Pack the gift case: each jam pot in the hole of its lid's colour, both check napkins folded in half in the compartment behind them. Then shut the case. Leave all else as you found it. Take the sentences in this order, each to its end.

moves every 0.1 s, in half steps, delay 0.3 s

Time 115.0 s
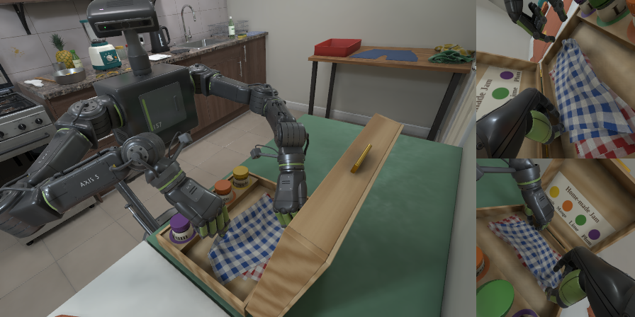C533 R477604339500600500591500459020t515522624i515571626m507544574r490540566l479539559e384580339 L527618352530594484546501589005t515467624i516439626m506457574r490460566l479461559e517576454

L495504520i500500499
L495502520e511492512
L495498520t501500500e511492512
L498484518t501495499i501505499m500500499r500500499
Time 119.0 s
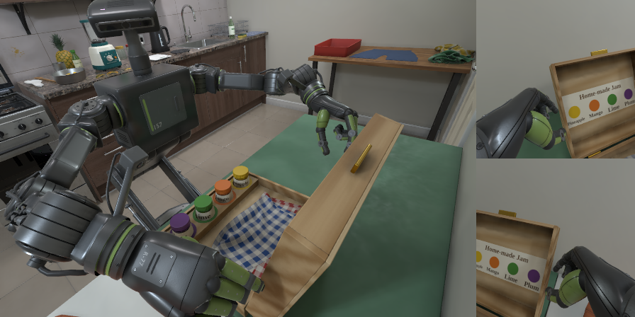C533 R497574292558578521571464440020t515522624i515571626m507544574r490540566l479539559e398576340 L556574367490579439427536558020t515477624i515429626m506456574r490460566l479461559e531571483

R504494499 L508494496
L503496499
R501496503
hold
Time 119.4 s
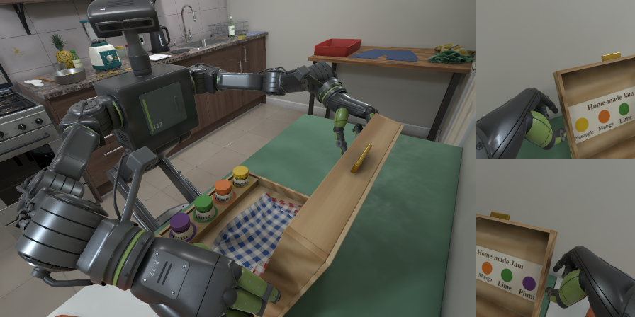C533 R500573290558578521571463440020t515522624i515571626m507544574r490540566l479539559e403573340 L561573363491579439427536558020t515477624i515429626m506456574r490460566l479461559e530569478

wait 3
L499500504
hold
hold
L501498504
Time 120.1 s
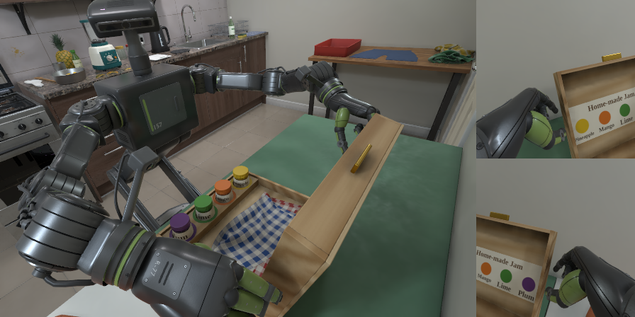C533 R500573289559578521571463440020t515522624i515571626m507544574r490540566l479539559e403573340 L561572363491579439427537558020t515477624i515429626m506456574r490460566l479461559e530569477

hold
hold
R505498510 L493498495
R511500517 L489498490
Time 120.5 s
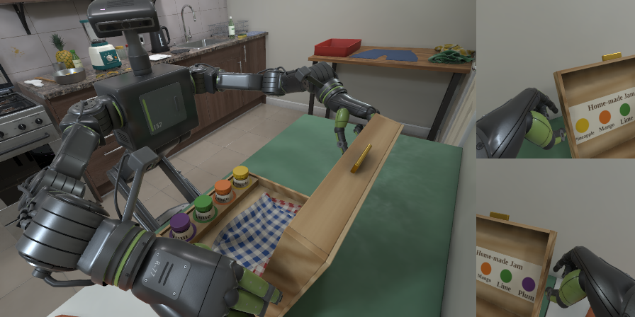C533 R500573289559578521571463440020t515522624i515571626m507544574r490540566l479539559e403573340 L561573363491579439427537558020t515477624i515429626m506456574r490460566l479461559e530569478

R514500520 L488498485
R513500517 L489498488
R509498512 L492498493
R507498511500500500500 Li500499500
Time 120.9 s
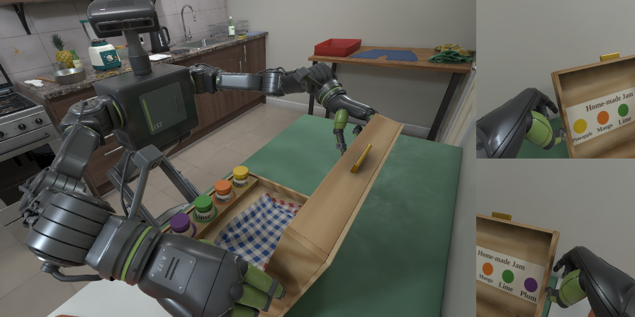C533 R502573292559578521571463440020t515522624i515571626m507544574r490540566l479539559e403574340 L559573361491579439427537558020t515477624i515429626m506456574r490460566l479461559e529569476

R506500508
R506500508
R502498511 L492498499
R488490521501496503500i501501500 L477492511501504503500i501498501
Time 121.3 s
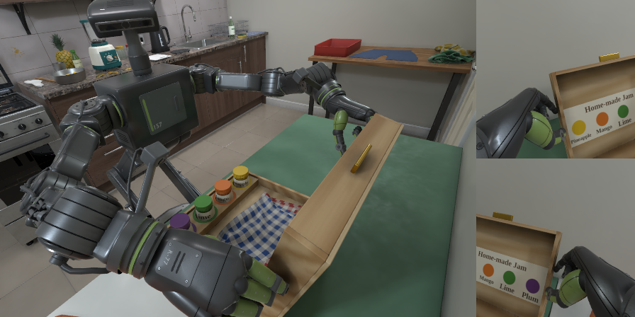C533 R502573292559578520570463439020t515522624i514571625m507544574r490540566l479539559e403574340 L559573360492579439427537557019t515477624i514430625m506456574r490460566l479461559e529569475

R470482536502494505500 L459482526503506503500e509488529
R450476552504492508500i502498500 L440476544506508506500
R435478564505492510500i502496500e433496491 L427476555508510507500i502502500
R430488566507490511500i503494500 L422486559510510508500i502504499
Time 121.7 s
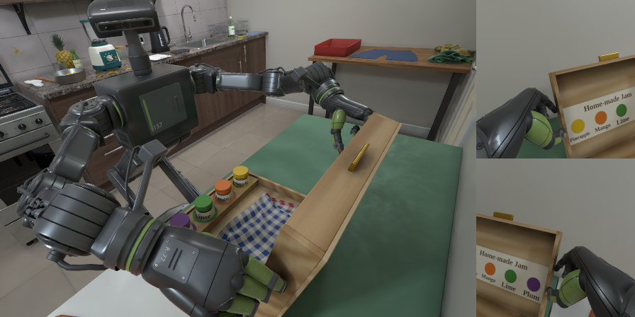C533 R499572294557579521571465439022t515522624i514575626m507544574r490540566l479539559e399575340 L556572363490579440427535558021t515477624i514426626m506456574r490460566l479461559e530568478

R430500566509490512500i503493499 L422498557509510510500i502505499
R432512565508490513500i503493499 L425512556509510510500i502505499
R435520564506490513500 L425522556511510510500i502504500
R437532565507488511500 L427530555511512510500e504506544
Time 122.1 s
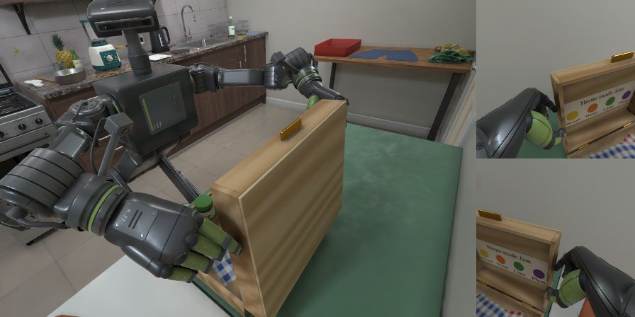C533 R484569306551582526576472441021t515522624i515573625m507544574r490540566l479539559e383575338 L541568376484582445428528563021t515477624i514427625m506456574r490460566l479461559e533566488

R437540563509488512500 L430538554510512508500
R443548560508488513500 L433548551510510508500
R446554555506490513500i501501501 L436556547509510510500i501498501
R452562551507490511500i501502501 L443564541509510510500
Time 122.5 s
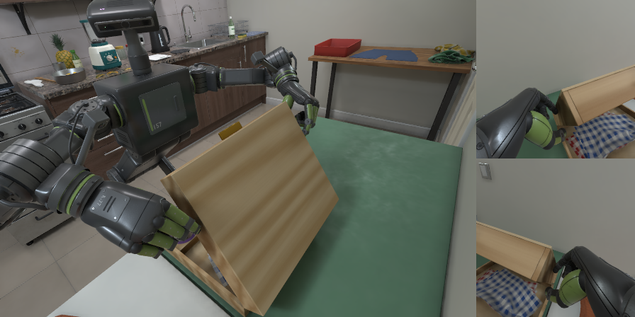C533 R469575318542585532581481444019t515522624i516568624m507544574r490540566l479539559e368576341 L527575388476585453430519569018t515477624i515432625m506456574r490460566l479461559e534568498

R458568547507490509500i501503501 L449570537509510510500i501497501
R467568539507490509500i501503501 L458570530510510508500i501497501
R476564532507490509500i501503501 L466564524508510507500i501497501
R485550524506492506500i501503501 L476552515506508506500i501497501
